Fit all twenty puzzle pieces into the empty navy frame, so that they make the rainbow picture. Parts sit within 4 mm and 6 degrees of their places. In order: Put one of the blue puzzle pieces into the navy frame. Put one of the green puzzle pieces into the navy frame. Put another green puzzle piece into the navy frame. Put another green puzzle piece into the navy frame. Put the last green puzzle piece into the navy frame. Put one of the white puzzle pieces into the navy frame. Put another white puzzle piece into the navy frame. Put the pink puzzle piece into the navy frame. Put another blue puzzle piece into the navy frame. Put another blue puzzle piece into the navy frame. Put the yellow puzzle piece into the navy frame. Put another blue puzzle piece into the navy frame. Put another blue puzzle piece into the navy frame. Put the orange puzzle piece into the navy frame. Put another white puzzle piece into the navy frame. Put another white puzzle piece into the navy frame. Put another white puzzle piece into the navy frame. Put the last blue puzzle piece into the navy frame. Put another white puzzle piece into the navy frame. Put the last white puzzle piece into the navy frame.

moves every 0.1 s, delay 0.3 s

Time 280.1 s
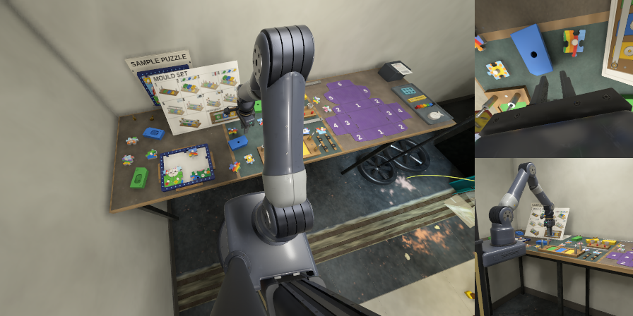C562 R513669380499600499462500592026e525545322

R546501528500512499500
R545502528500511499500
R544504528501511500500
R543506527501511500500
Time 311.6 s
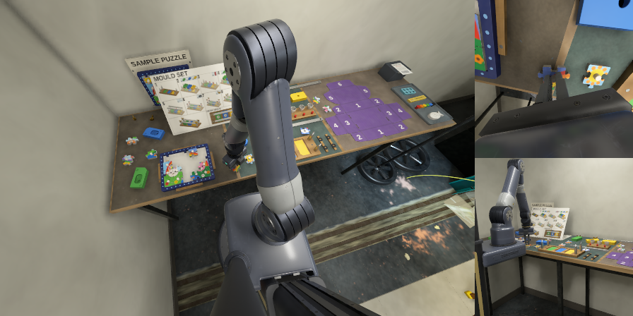C562 R499679332500600500568500574010e511538308

R488485503500516500500
R482494504500523499500
R477498505500529500500
R475501506501531500500
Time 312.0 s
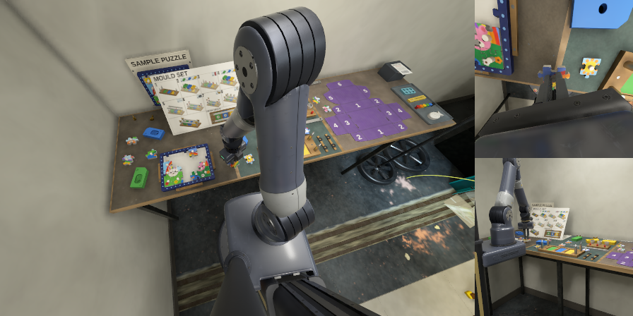C562 R496668333500600500575500566010e515532298

R475501506501532500500
R475500505500533500500
R475500505500533501500
R475501506501533501500
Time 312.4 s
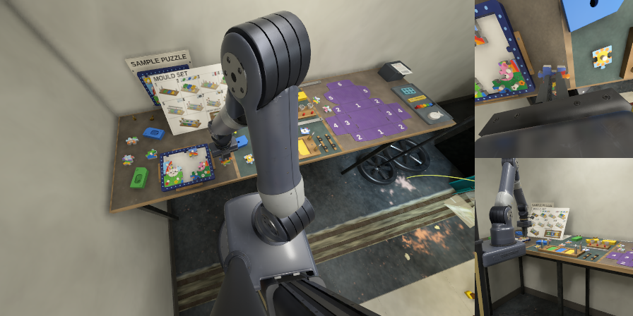C562 R486667335501600500596499528010e511533298

R475501506501533500500
R475501506500533500500
R476502506500533500500
R476505506501532500500
